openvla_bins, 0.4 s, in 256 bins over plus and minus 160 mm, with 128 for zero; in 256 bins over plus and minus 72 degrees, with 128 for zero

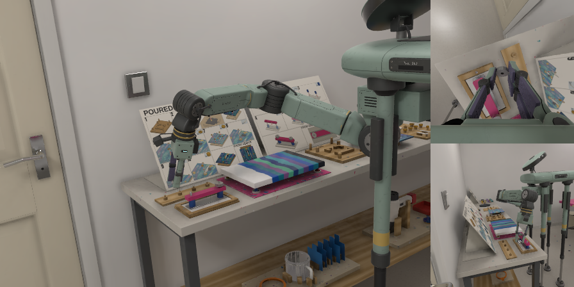R -119 108 1346, -18 88 44, -21 -47 86, 23. Base. Camera 539, -9 -96 -26

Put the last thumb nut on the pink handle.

134 125 123 133 100 117 36 128 128 128
